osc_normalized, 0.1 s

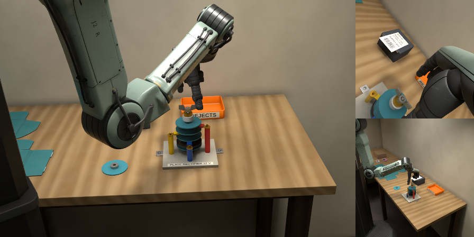R 443 212 1041, 0 0 -100, 17 99 0, 77, tips 20 -10 148, 20 119 150, 8 53 90, -14 48 80. Base. Camera -135 -673 1528, 46 76 -47, 84 -54 -5

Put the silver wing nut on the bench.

[0.000, 0.000, 0.000, 0.000, 0.000, 0.000, -0.43, 0.000, 0.000, 0.000, 0.000, 0.000, 0.000, 0.000, 0.000, 0.000, 0.000, 0.000, 0.000, 0.000, 0.000, 0.000]
